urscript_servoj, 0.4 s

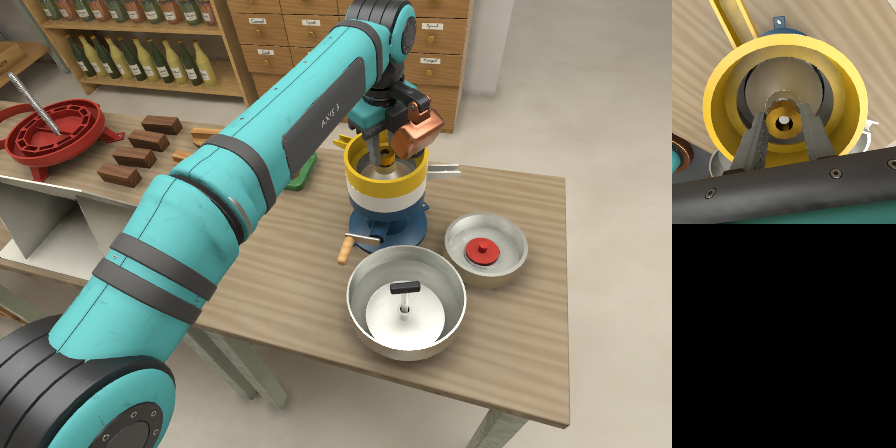R joints 19 22 70 0 88 115, 835 -268 212, 0 0 -100, 71 -70 0, 33. Camera 274 -343 721, 60 20 -78, 18 -98 -12
servoj([0.3337, 0.3848, 1.2185, -0.0012, 1.5322, 2.0121])
rq_move(179)

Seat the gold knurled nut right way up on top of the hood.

servoj([0.3345, 0.3834, 1.2218, -0.0003, 1.5330, 2.8489])
rq_move(202)
